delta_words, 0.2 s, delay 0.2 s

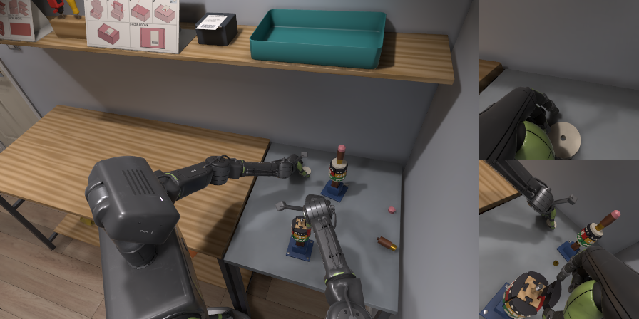R 136 914 583, -3 100 1, 25 0 97, 27, tips 15 17 124, 15 76 125, 6 43 73, -10 40 65, -21 39 58. L 180 1103 973, 59 80 11, 17 0 -98, 48, tips 15 -3 124, 15 -90 125, 6 -43 75, -10 -40 66, -21 -39 60. Base. Camera 1889, -8 72 69, 99 11 0

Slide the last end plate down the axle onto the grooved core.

R right 1 down 7 near 2 tipleft 1 close 2t499501500i500499500m500500501r500500500l500500501 L right 0 close 1t500500500i500501500m500500500l499500499 B500500500
